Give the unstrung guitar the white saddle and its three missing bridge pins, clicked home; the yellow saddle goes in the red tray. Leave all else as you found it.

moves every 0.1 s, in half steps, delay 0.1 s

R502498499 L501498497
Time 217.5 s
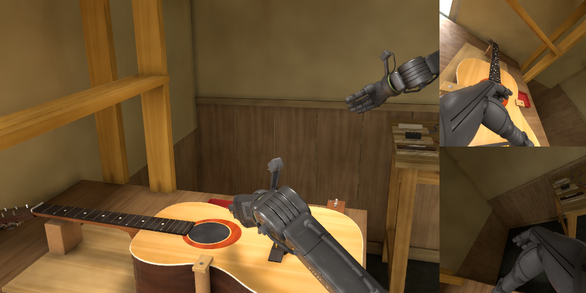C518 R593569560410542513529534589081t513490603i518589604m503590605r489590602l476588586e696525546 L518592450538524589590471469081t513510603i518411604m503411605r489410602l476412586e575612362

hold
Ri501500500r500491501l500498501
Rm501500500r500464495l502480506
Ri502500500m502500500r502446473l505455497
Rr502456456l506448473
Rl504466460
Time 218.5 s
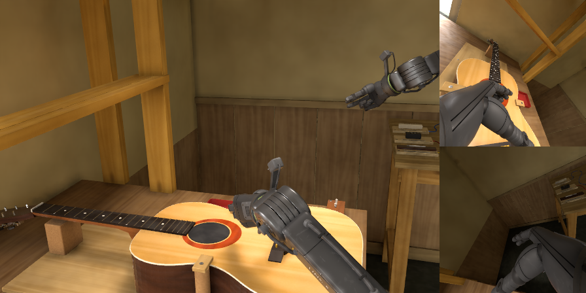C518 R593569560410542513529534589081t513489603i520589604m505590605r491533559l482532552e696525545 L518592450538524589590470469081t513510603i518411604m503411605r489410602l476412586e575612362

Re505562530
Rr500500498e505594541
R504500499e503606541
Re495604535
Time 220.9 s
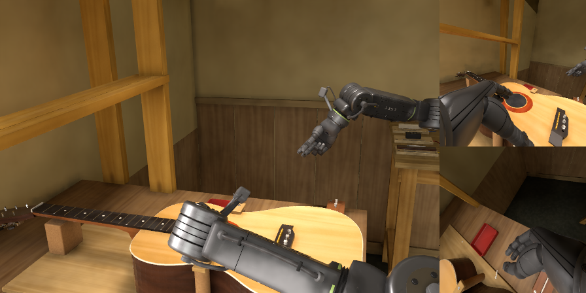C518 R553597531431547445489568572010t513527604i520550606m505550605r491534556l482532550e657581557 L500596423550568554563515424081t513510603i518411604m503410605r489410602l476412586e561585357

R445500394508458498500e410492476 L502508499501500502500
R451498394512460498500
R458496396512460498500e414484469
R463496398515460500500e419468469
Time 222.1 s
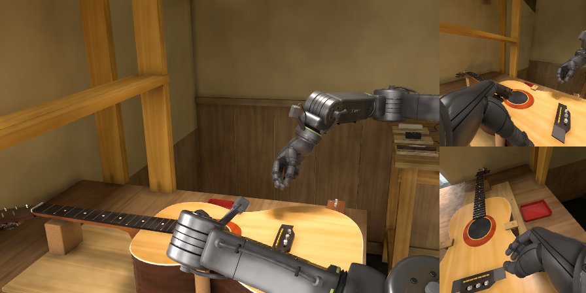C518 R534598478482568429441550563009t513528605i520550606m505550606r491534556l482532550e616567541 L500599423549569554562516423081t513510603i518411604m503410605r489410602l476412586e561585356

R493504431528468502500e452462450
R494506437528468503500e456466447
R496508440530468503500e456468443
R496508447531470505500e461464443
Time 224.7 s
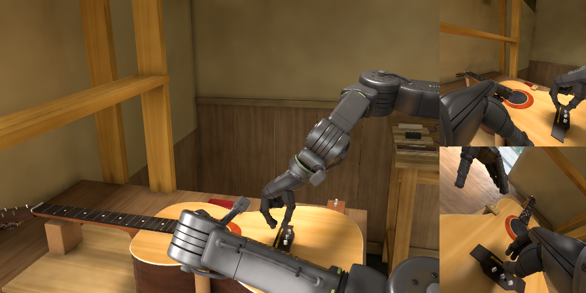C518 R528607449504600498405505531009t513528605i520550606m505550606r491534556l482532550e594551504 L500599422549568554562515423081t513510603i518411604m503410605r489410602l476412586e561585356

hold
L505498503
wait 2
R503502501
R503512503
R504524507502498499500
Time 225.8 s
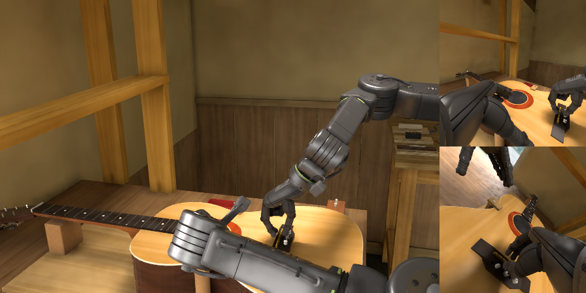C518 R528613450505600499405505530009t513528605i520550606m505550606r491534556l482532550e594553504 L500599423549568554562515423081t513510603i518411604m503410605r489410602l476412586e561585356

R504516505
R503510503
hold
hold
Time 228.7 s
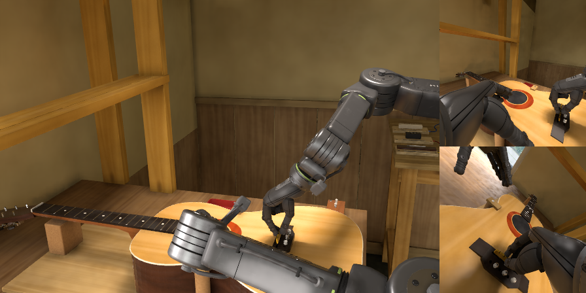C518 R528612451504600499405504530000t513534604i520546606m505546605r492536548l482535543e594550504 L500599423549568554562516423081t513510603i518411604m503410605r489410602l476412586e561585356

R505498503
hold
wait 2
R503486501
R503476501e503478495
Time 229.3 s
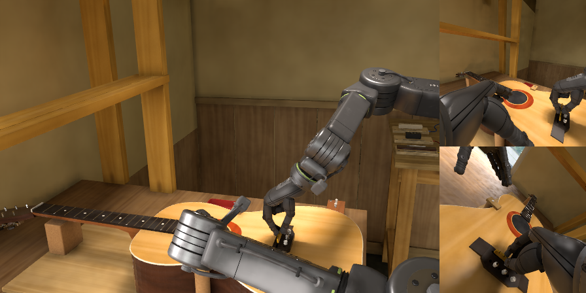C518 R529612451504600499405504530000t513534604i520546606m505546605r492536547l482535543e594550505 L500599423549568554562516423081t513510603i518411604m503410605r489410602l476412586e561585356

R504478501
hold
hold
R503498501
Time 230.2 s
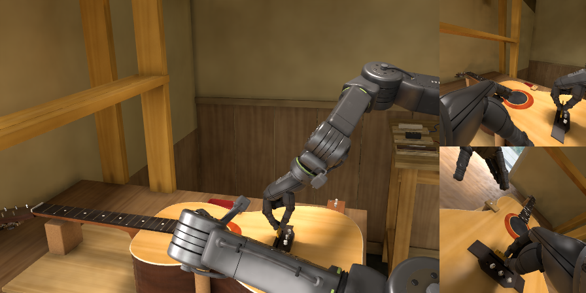C518 R528608451504600499405504530000t513534604i520546606m505546605r492536547l482535543e594547505 L500598423549569554562516423081t513510603i518411604m503410605r489410602l476412586e560585357

B524500500
Rt500509496m500496498 B515500500
hold
hold
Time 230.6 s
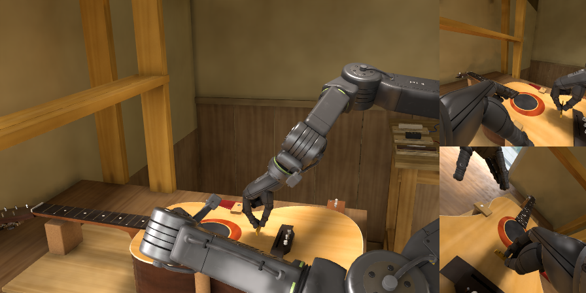C518 R517610456505600499405505530000t513534604i520546606m505546605r492536547l482535543e585547508 L488600427550568553562515423081t513510603i518411604m503410605r489410602l476412586e551585360

hold
hold
hold
hold
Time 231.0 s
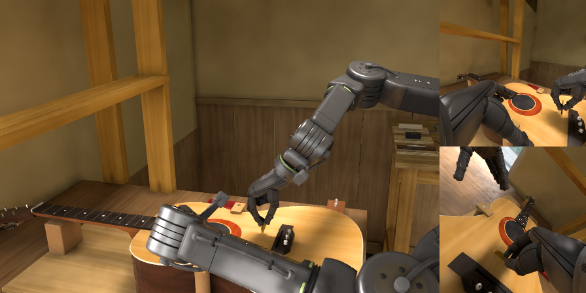C518 R520608454504600500405504530000t513534604i520546606m505546605r492536547l482535543e585547508 L492598426549569554562516423081t513510603i518411604m503410605r489410602l476412586e552585360

hold
hold
hold
hold
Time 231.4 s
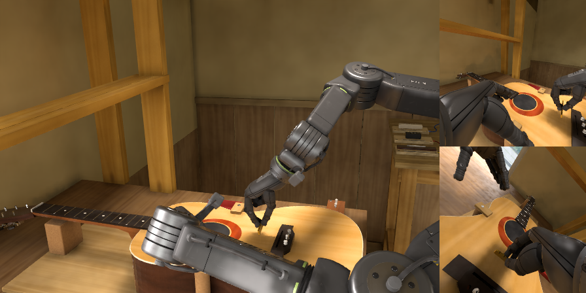C518 R519609455504600499405504530000t513534604i520546606m505546605r492536547l482535543e585547508 L490599426549568554562515423081t513510603i518411604m503410605r489410602l476412586e551585360

hold
hold
R503484501496500501500
R504470505492498502500
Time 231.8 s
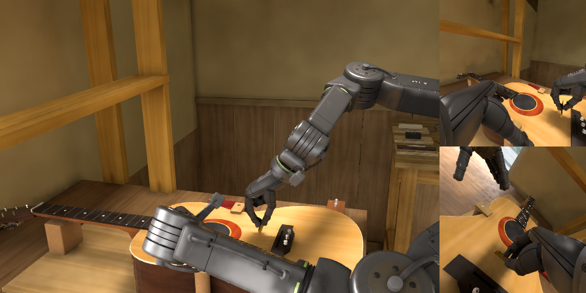C518 R519609455504600499405504530000t513534604i520546606m505546605r492536547l482535543e585547508 L490599426549568554562515423081t513510603i518411604m503410605r489410602l476412586e551585360

R498460521480496509500
R494458540471494514500
R487462563464494518500
R479468578461494521500
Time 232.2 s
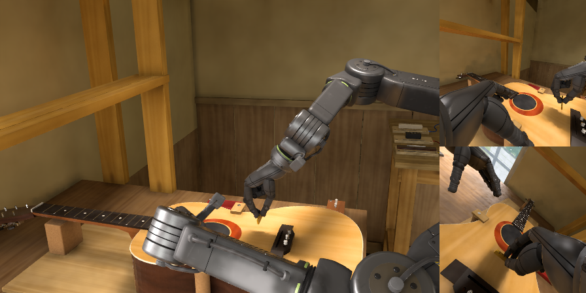C518 R518603457500599490404503528000t513534604i520546606m505546605r492536547l482535543e588546515 L491599426549568554562516423081t513510603i518411604m503410605r489410602l476412586e551585360

R476478590461494523500
R473484593462496525500
R472490597462498525500
R471492600462500525500
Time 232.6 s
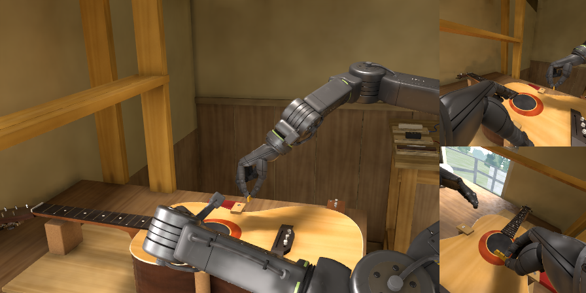C518 R514599469490595470403497525000t513534604i520546606m505546605r492536547l482535543e596550533 L491599427549568554562516423081t513510603i518411604m503410605r489410602l476412586e551585360

R470496604462500525500
R468498609462502525500
R467502613462504525500
R465506619462506525500i498495498
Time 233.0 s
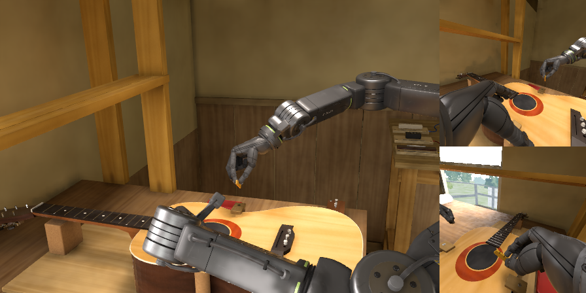C518 R507597488476581446404488526000t513534604i520545606m505546605r492536547l482535543e606559544 L491599426549568554562516423081t513510603i518411604m503410605r489410602l476412586e552585360

R461512622468508525500
R459520622478512524500
R462534617499516517500
R465548608520520510500
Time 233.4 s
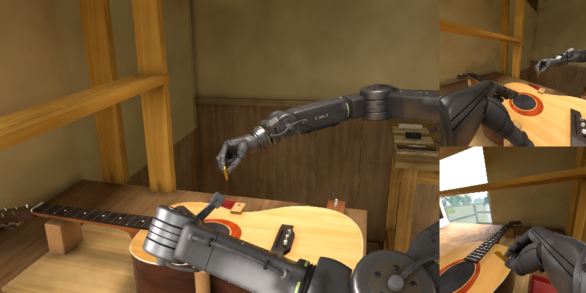C518 R501598506465566434407482531000t512534604i519545605m505546605r492536547l482535543e611569548 L491599426549569554562516423081t513510603i518411604m503410605r489410602l476412586e552585360

R469562592533520506500
R472572576540518502500
R479582559544516499500
R484584543545514496500
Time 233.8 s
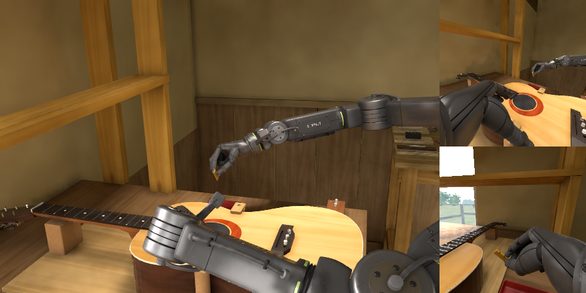C518 R494607525454570445412472539000t512534604i519545605m505546605r492536547l482535543e609574545 L491599427549569554562515423081t513510603i518411604m503410605r489410602l476412586e552585360

R491578524544512494500
R495570512544510492500
R497558503546510492500
R498546501546510492500
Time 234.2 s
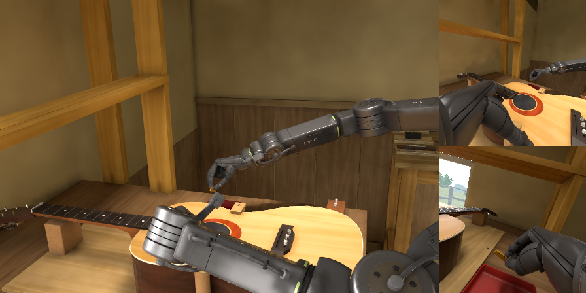C518 R491624534452583472414463536000t512534604i519545605m505546605r492536547l482535543e605577541 L491599427549569554562515423081t513510603i518411604m503410605r489410602l476412586e552585360

R501536496546510492500
R500528494543510490500
R502522493539510492500
R501516496532508494500
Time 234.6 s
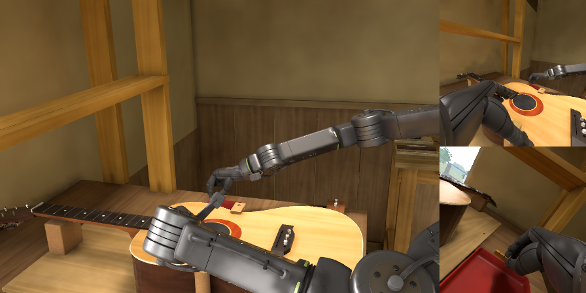C518 R490632534457590498414459531000t512534604i519545605m505546605r492536547l482535543e603584536 L491599426549569554562515423081t513510603i518411604m503410605r489410602l476412586e552585360

R503512497520506496500
R504508499510502499500
hold
hold
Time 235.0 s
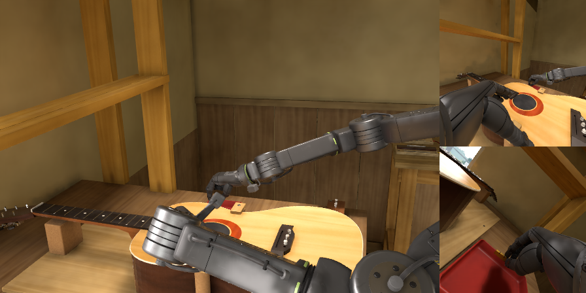C518 R490634534460591512414458528000t512534604i519545605m505546605r492536547l482535543e601586533 L490599426549568554562516423081t513510603i518411604m503410605r489410602l476412586e552585360

hold
R502512499
R502526499
R502536499
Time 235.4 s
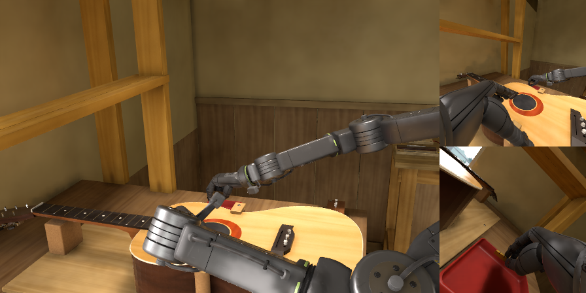C518 R490636534459591513414457527000t512534604i519545605m505546605r492536547l482535543e601586533 L491599426549568554562516423081t513510603i518411604m503410605r489410602l476412586e552585360

R502538499e482502476
R503534495e478484478
R504524499e473472481
R504514501e478472484
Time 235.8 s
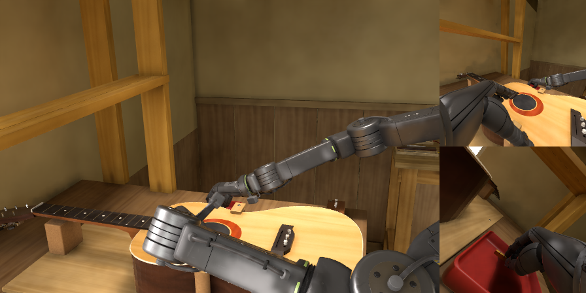C518 R490643534459590513414457527000t512534604i519545605m505546605r492536547l482535543e599587530 L491599426549569554562515423081t513510603i518411604m503410605r489410602l476412586e552585360

R503508503e482476485
hold
R504500501
hold
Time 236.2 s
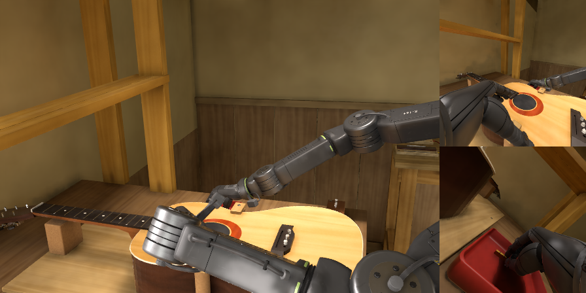C518 R490644534459590513414457527000t512534604i519545605m505546605r492536547l482535543e596583528 L491599426549568554562515423081t513510603i518411604m503410605r489410602l476412586e552585360

hold
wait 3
Rt500504499i500498499m500498499
Rt499500500i500499500m500499500
Rt500499500i500501500m500501500
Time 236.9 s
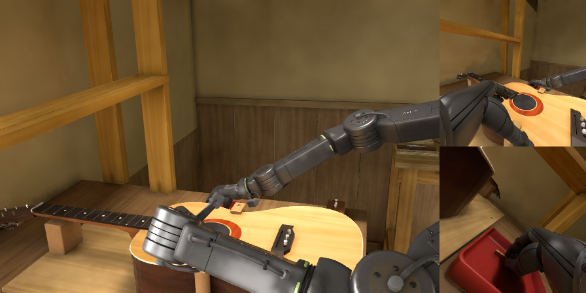C518 R490644534459590513414457527000t512533604i520545605m506546605r492536547l482535543e596582528 L491599426549568554562516423081t513510603i518411604m503410605r489410602l476412586e552585360

Rt500499500i500502500m500502500
Rt500498500i500503500m500503500
Rt500497500i500503500m500503500
Ri500504500m500503500r500499501l500500501
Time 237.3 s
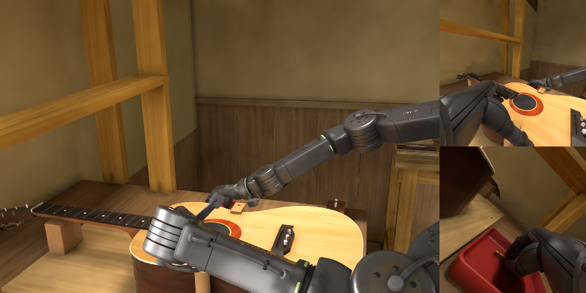C518 R490644534459590513414457527004t512532604i520547605m506548605r492536547l482535543e596582528 L491599426549568554562516423081t513510603i518411604m503410605r489410602l476412586e552585360

Rt501497500r500499504l500499503
Rm500502500
Rt501498500i500501500l500499505
R504490501r500498503
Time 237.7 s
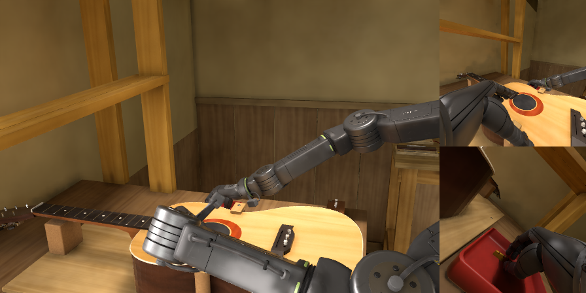C518 R490644534459590513414457527011t513528604i520551605m506551605r492535551l482534546e596582528 L491599426549568554562516423081t513510603i518411604m503410605r489410602l476412586e552585360

R504476501r500498503
R506462500496500501500
R510454497493498504500r500500502e517492528
R512452492488496508500l501500501e538534534
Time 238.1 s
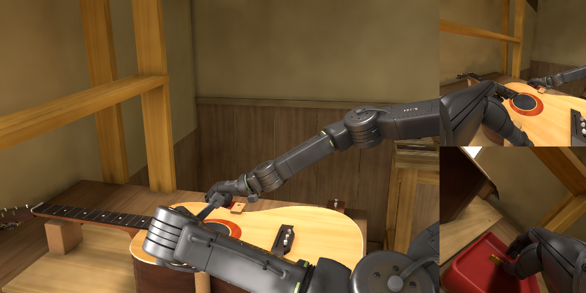C518 R490640534459590512414457528012t513527604i520551605m506552605r492533554l482533549e597580530 L490599426549568554562516423081t513510603i518411604m503410605r489410602l476412586e552585360

R518452490485494511500e558582530
R530454501482494514500e572610521
R544456511480496517500e572592523
R552460511480496517500
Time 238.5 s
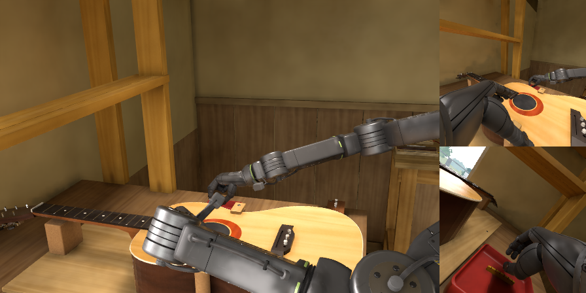C518 R493632531454589501415455529012t513527604i520551605m506552605r492533555l483533550e605590536 L491599426549568554562516423081t513510603i518411604m503410605r489410602l476412586e552585360

R569464499474492519500
R586470487468488519500
R605476479462486520500e609538545
R614482476461484521500e619550529
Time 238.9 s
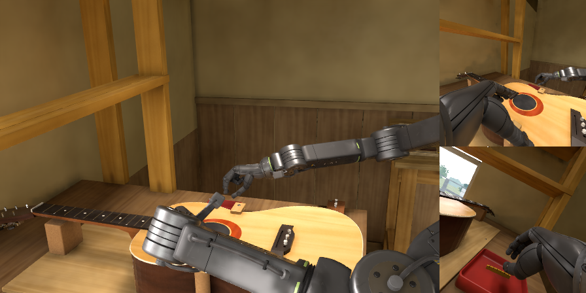C518 R505626531445582486419451533012t513527604i520551605m506552605r492533555l483533550e620598543 L491599426549568554562516423081t513510603i518411604m503410605r489410602l476412586e551585360

R622490475462482519500e625552517
R626494474464482518500e628542512
R629498471470482512500e625528508
R629500471477484505500e618506515
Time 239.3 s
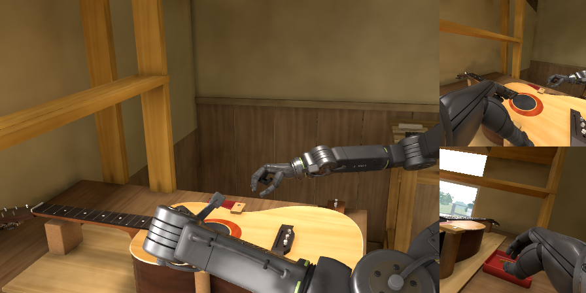C518 R526624525439570463421450536012t513527604i520551605m506552605r492533555l483533550e642606548 L491598427549568554562516423081t513510603i518411604m503410605r489410602l476412586e551585360

R622500469493486490500e601482520
R614502468507492477500e582462526
R605504468517494467500e562452529
R600506470521498462500
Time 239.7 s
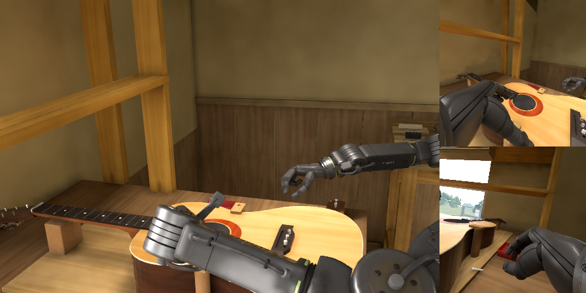C518 R547624520446573458416456532012t513527604i520551605m506552605r492533555l483533550e661606550 L491598427549568554562516423081t513510603i518411604m503410605r489410602l476412586e551585360

R592508473523500461500
R582510474525500460500
R570514477525502460500
R558516479525504460500
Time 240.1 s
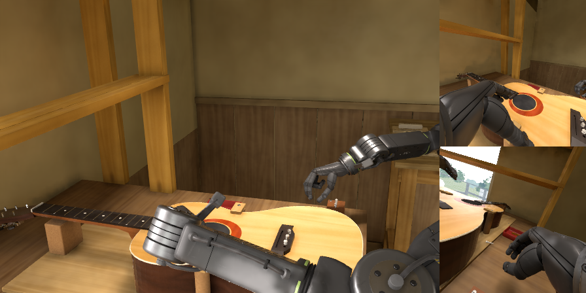C518 R562626516464588469408472528012t513527604i520551605m506552605r492533555l483533550e668598554 L491598427549568554562516423081t513510603i518411604m503410605r489410602l476412586e551585360

R549518482528504462500
R539520485528506464500e458510499
R527522487528506464500e441512498
R516522491529508466500e430510497
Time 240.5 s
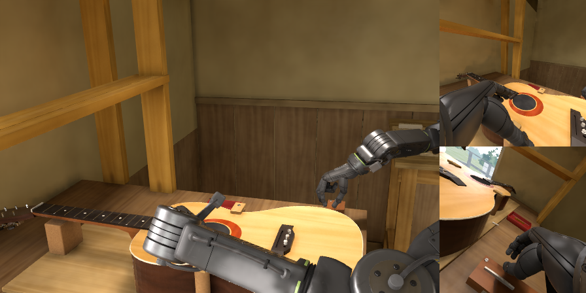C518 R571629514484598485405489528012t513527604i520551605m506552605r492533555l483533550e665597555 L491599427549569554562515423081t513510603i518411604m503410605r489410602l476412586e551585360

R508520493525506473500e433498501
R505518496517504482500e447484506
R504514499510502491500e470480510
R502510499e482482508
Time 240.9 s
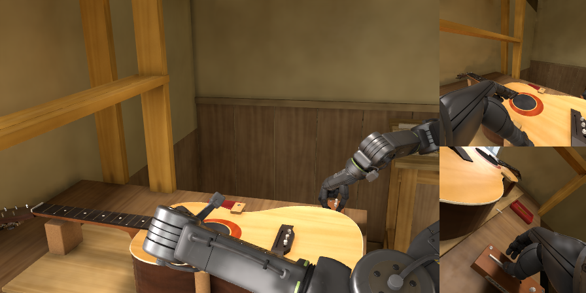C518 R573633513498600498405499530012t513527604i520551605m506552605r492533555l483533550e654597556 L491599427549569554562515423081t513510603i518411604m503410605r489410602l476412586e551585360

R503506501
hold
hold
hold
hold
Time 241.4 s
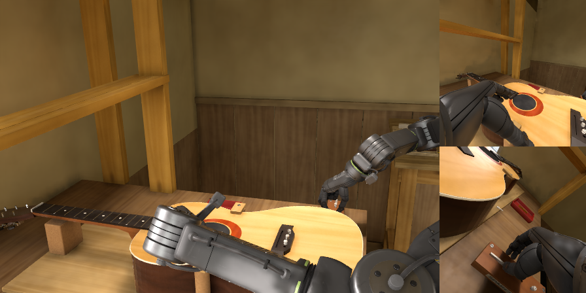C518 R573634513500600500405500530012t513527604i520551605m506552605r492533555l483533550e653595557 L491599427549569554562515423081t513510603i518411604m503410605r489410602l476412586e551585360

hold
R501500497
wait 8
R502510499
R504520499e498498501
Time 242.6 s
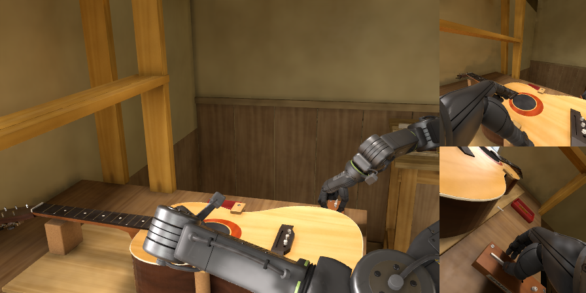C518 R573634513500600500405500530012t513527604i520551605m506552605r492533555l483533550e652595557 L491599427549569554562515423081t513510603i518411604m503410605r489410602l476412586e551585360

R504524499e499496503
R504520501e499494503
R503514501e498496501
R503510501
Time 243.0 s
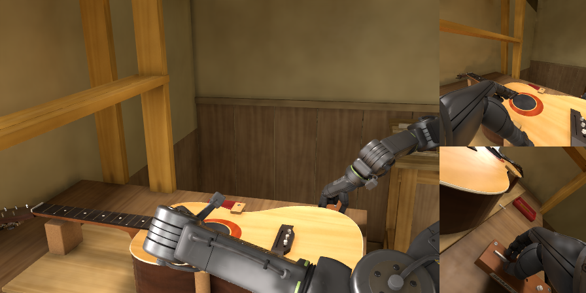C518 R573638513500600500405500530012t513527604i520551605m506552605r492533555l483533550e652595557 L491599427549569554562515423081t513510603i518411604m503410605r489410602l476412586e551585360

hold
hold
hold
Rt500501500i500497500m500498500
Rt500503500i500495500m500495500
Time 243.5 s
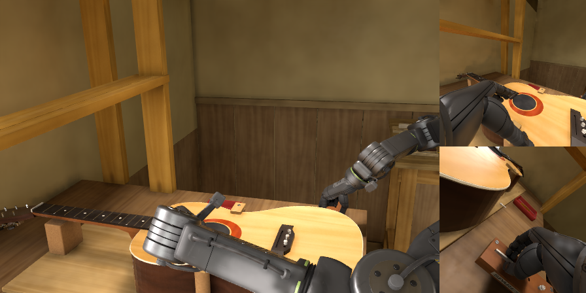C518 R573639513500600500405500530012t513527604i520551605m506552605r492533555l483533550e653594557 L491599427549569554562515423081t513510603i518411604m503410605r489410602l476412586e551585360

Ri500495500
Rt500503501i500494500m500495500
Rt500503501i500494500m500495500
Rt500504500m500495500
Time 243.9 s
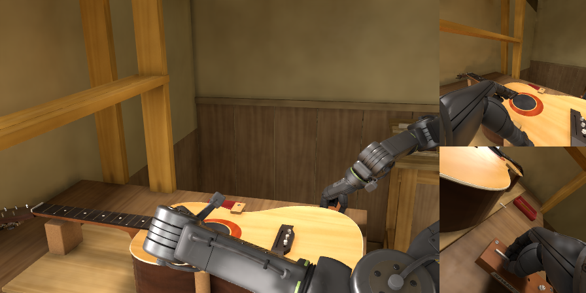C518 R573639513500600500405500530004t513530604i520547606m506547605r492533555l483533550e653594557 L491599427549569554562515423081t513510603i518411604m503410605r489410602l476412586e551585360

hold
Rt500505498i499496498m499499499
Rt500509497i499495498m499498498r500500498l500500498
R502496499
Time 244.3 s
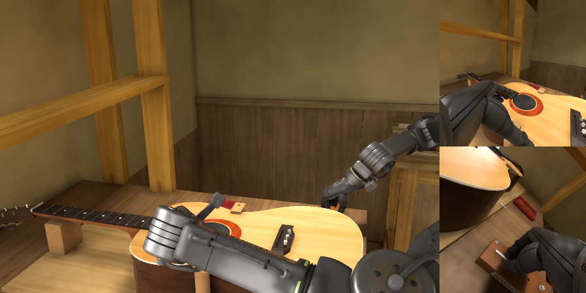C518 R573639513500600500405500530000t513531605i520543606m505544605r492533555l483533550e653594557 L491599427549569554562515423081t513510603i518411604m503410605r489410602l476412586e551585360

R502488499t501510497i499495498m500496498r500500497l500500498
R502480499t501509497l500500498
R504476501e491484505
R504482501r500500498l500500498
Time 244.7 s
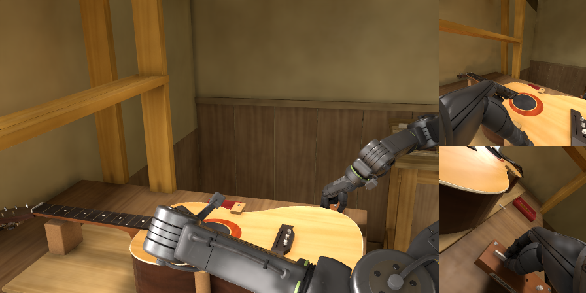C518 R573637513500600500405500530000t513532605i521543606m506544605r492533552l482533547e652594557 L491599427549569554562515423081t513510603i518411604m503410605r489410602l476412586e551585360

R502490499
hold
Rr500501498l500501498
hold
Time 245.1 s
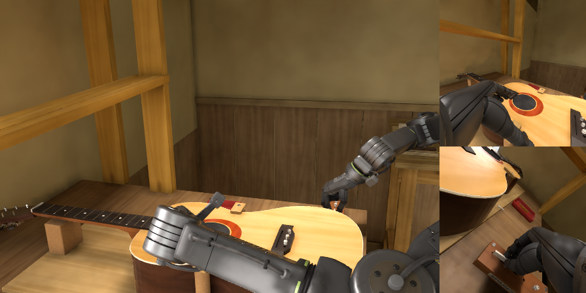C518 R573636513500600500405500530000t513532604i521543606m506544605r492534550l482534545e652592558 L491599427549569554562515423081t513510603i518411604m503410605r489410602l476412586e551585360

R502496499
R503486501494500502500
R503474501485500505500r499501499
R503458503474500510500
R503444501465500515500
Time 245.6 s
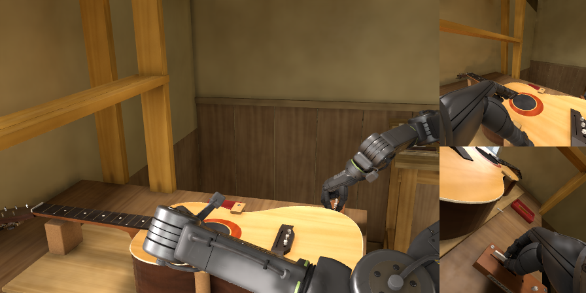C518 R573634513499600497405500530000t513532604i521543606m506544605r492534549l482534544e653591559 L491599427549568554562515423081t513510603i518411604m503410605r489410602l476412586e551585360

R499430498459500517500
R493420492457500518500
R486416483457500518500
R481416473457500518500
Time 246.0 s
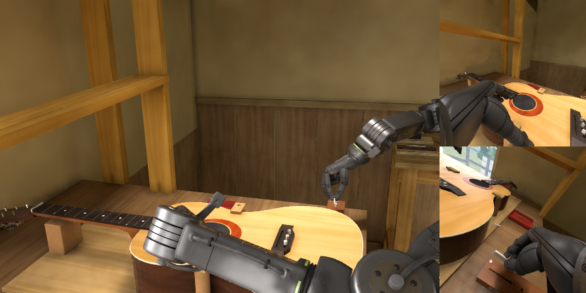C518 R572621511488595471405497531000t513532604i521543606m506544605r491535548l482534544e660583561 L491598427549569554562516423081t513510603i518411604m503410605r489410602l476412586e551585360

R473422460457500516500
R465428450457500516500
R455438439456502518500
R447450427456502518500
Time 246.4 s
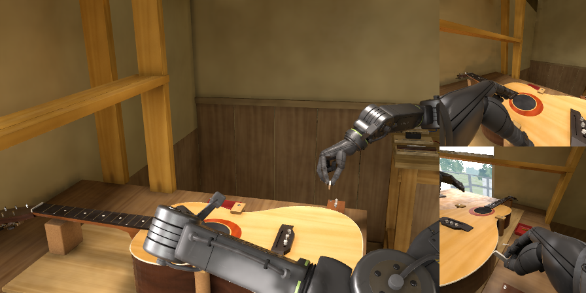C518 R566607503479583448405496532000t513532604i521543606m506544605r491535548l482534544e660581562 L491598427549569554562515423081t513510603i518411604m503410605r489410602l476412586e551585360

R441464414457502518500
R434476406463502514500
R429486397483504506500
R425492392509504495500
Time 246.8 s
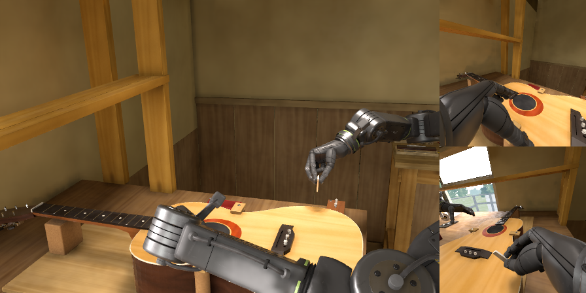C518 R556600490472567432406495534000t513532604i521543606m506544605r491535548l482534544e648591558 L491599427549569554562515423081t513510603i518411604m503410605r489410602l476412586e551585360

R424496388528504489500e327516419
R425500385537504486500t502509497i498495498m499495498r500501500e323468418
R429504390543504484500e332426422
R437510401545504483500e348396421
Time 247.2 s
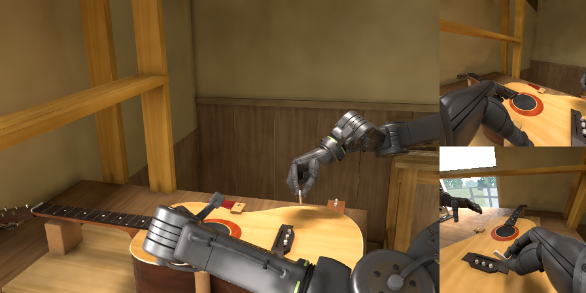C518 R543600471475575439406497535000t513532604i520543605m505544605r491535548l482534544e621596545 L490599427549569554562515423081t513510603i518411604m503410605r489410602l476412586e551585360

R446516417545504483500e373388419
R455520432546504485500e397392415
R465524450546502485500e418396415
R474526464545502483500e436404418
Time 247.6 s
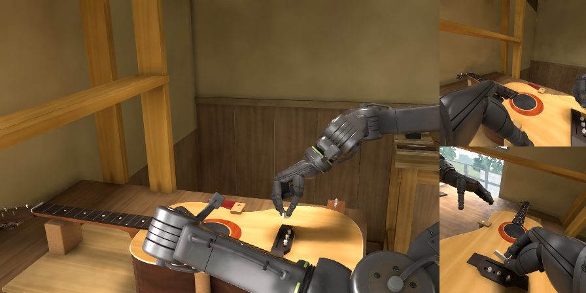C518 R531604454484592464407498536000t513532605i520543606m505544605r491536548l482534544e597578531 L490599426549568554562515423081t513510603i518411604m503410605r489410602l476412586e551585360

R484526476543502484500e450406422
R491526486541502485500e463414426 Le498502507
R498522494529500491500e477440447
R502520499515500495500e490466470
